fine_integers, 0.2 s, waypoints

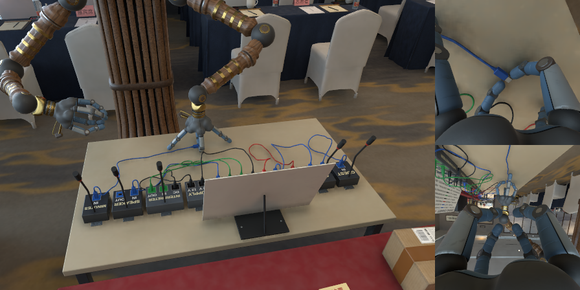R 534 -152 224, -9 90 -42, -80 19 57, 38, tips 0 -29 179, 29 0 179, 0 28 179, -29 0 179. L 500 259 0, 0 0 -100, -100 0 0, 23, tips 0 21 162, 146 0 158, 0 -21 162, -146 0 158. Base. Camera 1773 102 965, -79 15 -60, 19 98 0
53390,-15203,22384,-11139,20677,13765,3753,0,-2868,17924,2886,38,17873,13,2845,17909,-2885,-3,17889,49971,25896,-10,22267,-22160,-33,2295,0,2125,16239,14586,15,15762,-12,-2130,16242,-14604,29,15759,0,0,0

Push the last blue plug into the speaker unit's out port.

53401,-15192,22372,-11134,20678,13774,3782,0,-2941,17928,2910,-5,17906,13,2855,17906,-2836,-4,17899,49957,25833,-165,22267,-22148,-41,2052,0,1922,16339,14644,16,15774,-13,-1930,16342,-14602,32,15766,-4,10,1
